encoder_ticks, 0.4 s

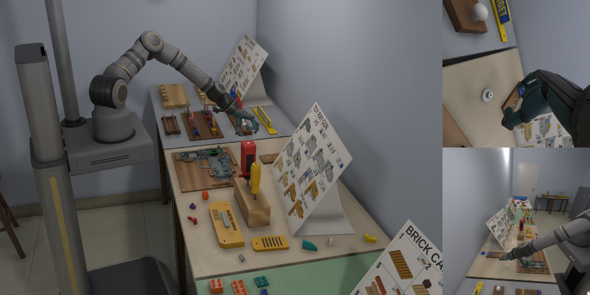R joints -47 64 -43 93 -20 9 43, 589 32 72, 1 -47 -88, 100 -1 2, 30, tips 13 10 93, 13 69 94, 5 37 62. Torso joints 583. Base. Camera -127 -1506 901, 32 83 -46, 93 -37 -1
1510,2772,1560,3101,1821,2146,2539,30,13,10,93,13,69,94,5,37,62,583,0,0,2048

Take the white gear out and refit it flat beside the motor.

1665,2677,1689,3111,1890,2140,2630,26,13,15,90,14,63,91,5,37,62,584,0,0,2048
